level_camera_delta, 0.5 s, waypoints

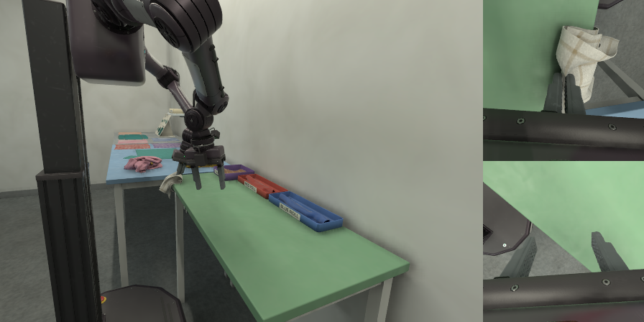R -89 238 743, 16 98 7, 95 -13 -27, 70. L -301 336 1199, -29 96 1, -88 -26 -41, 4. Base. Camera 365, 1 21 98, 100 -3 0

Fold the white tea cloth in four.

R499500500500500500500 L529501515496498495496 B500500500
